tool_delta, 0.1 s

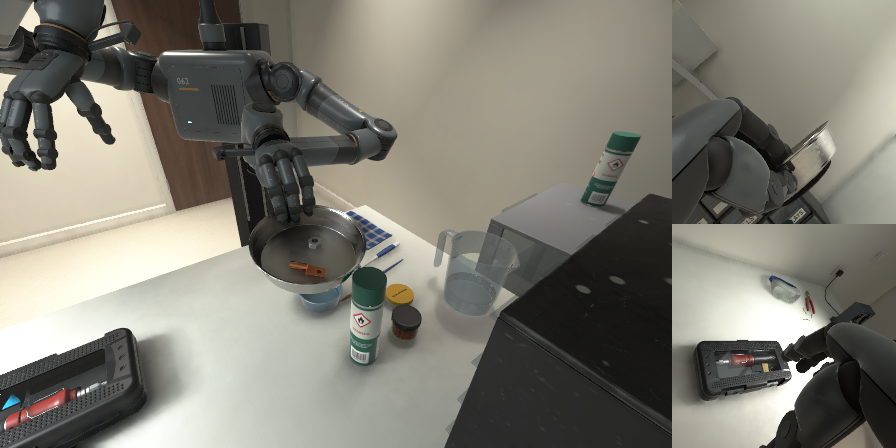R -405 146 466, 0 100 0, -17 0 -98, 96, tips 17 -13 122, 29 106 124, 6 107 125, -18 107 121. L -72 221 387, 28 77 -58, -25 64 73, 0, tips 17 -45 121, 25 -59 125, 6 -55 124, -14 -62 121. Camera 489, 0 52 85, 100 -1 0

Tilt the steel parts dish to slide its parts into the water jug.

R499500500 L469478483503483479501t506464476i498530483m500515491r501507497
